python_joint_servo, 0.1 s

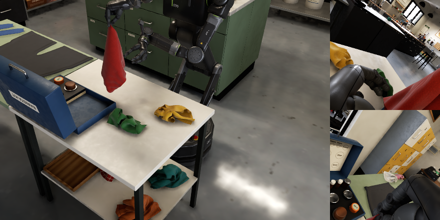R joints 116 -2 -110 63 69 -107 108, 588 -68 403, 20 -28 -94, 54 -77 34, 0, tips 18 44 124, 25 50 126, 6 42 123, -10 43 56, -22 42 51. L joints 32 -3 -68 93 128 102 -24, 493 -37 193, 94 -23 -26, -23 -97 0, 56, tips 15 -12 124, 23 -82 126, 6 -82 125, -10 -40 66, -21 -39 60. Torso joints 352. Base. Camera 1643 998 1044, -65 -45 -61, -59 81 3
right.servo_j([2.027, -0.036, -1.917, 1.103, 1.204, -1.869, 1.886])
right.gripper.move(0.000)
right.move_thumb(0.018, 0.044, 0.124)
right.move_index(0.025, 0.050, 0.126)
right.move_middle(0.006, 0.042, 0.123)
right.move_ring(-0.010, 0.043, 0.056)
right.move_little(-0.022, 0.042, 0.051)
left.servo_j([0.563, -0.054, -1.187, 1.629, 2.243, 1.772, -0.424])
left.gripper.move(0.056)
left.move_thumb(0.015, -0.012, 0.124)
left.move_index(0.023, -0.082, 0.126)
left.move_middle(0.006, -0.082, 0.125)
left.move_ring(-0.010, -0.040, 0.066)
left.move_little(-0.021, -0.039, 0.060)
torso.move(0.352)
base.move(0.000, 0.000, 0.000)

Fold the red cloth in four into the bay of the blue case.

right.servo_j([2.026, -0.037, -1.918, 1.101, 1.203, -1.868, 1.886])
right.move_thumb(0.022, 0.084, 0.099)
right.move_index(0.017, 0.027, 0.115)
right.move_middle(0.003, 0.028, 0.112)
right.move_ring(-0.011, 0.043, 0.056)
right.move_little(-0.021, 0.041, 0.051)
left.servo_j([0.601, -0.056, -1.205, 1.586, 2.284, 1.775, -0.388])
left.gripper.move(0.047)
left.move_thumb(0.015, -0.017, 0.124)
left.move_index(0.023, -0.080, 0.126)
left.move_middle(0.006, -0.080, 0.125)
left.move_ring(-0.010, -0.041, 0.066)
left.move_little(-0.021, -0.039, 0.059)
